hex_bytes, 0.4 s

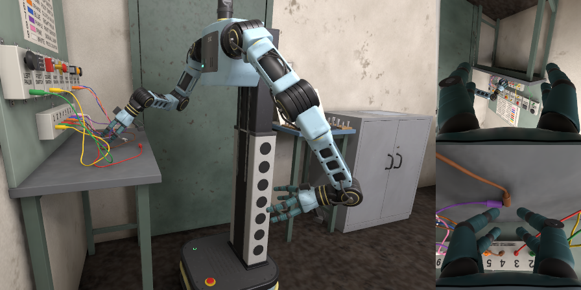R -457 223 1026, -66 73 -17, 25 0 -97, 25, tips 19 -21 131, 19 21 131, -19 21 131, -19 -21 131. L 201 378 752, -84 39 38, -37 12 -92, 112, tips 19 66 131, 19 -66 131, -19 -66 131, -19 66 131. Base. Camera 1101, 1 24 97, 100 -2 0

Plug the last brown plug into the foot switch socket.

8A87E49087C67547BDC58800800800800800800800800800800800800800800800800800800000800800800800800800800800800800800800800800800
